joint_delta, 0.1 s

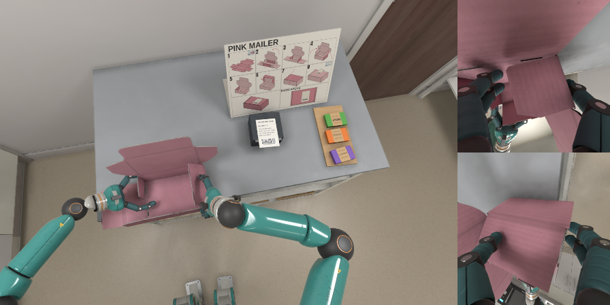R joints 64 55 -49 116 -118 74 69, 494 -103 958, 42 31 -85, -90 4 -43, 103, tips 0 -60 146, 12 60 147, -12 60 147. L joints 66 56 -70 79 -40 38 -3, 561 103 899, 22 -83 -52, 96 10 24, 95, tips 0 57 146, 12 -55 147, -12 -55 147. Torso joints 482. Base. Camera 341 -154 1852, 30 -7 -95, -18 -98 1

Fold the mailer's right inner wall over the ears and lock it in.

R535476486431578520405501t500499500i500499500m500500499 L491498496508488481489501t500497500i500493500m500500500 T499 B500500500
